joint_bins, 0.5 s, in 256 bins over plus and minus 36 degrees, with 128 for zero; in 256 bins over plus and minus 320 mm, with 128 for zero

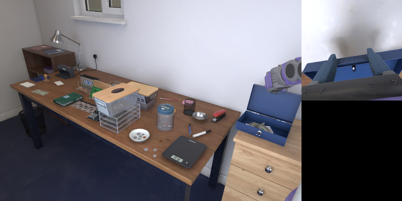R joints -8 25 -14 11 -89 11 -66, 865 266 309, 92 -7 -39, -8 -100 1, 70. Torso joints 174. Base. Camera -423 247 746, 74 51 -45, 57 -82 1

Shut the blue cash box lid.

156 114 82 144 137 130 204 174 128 128 128 128
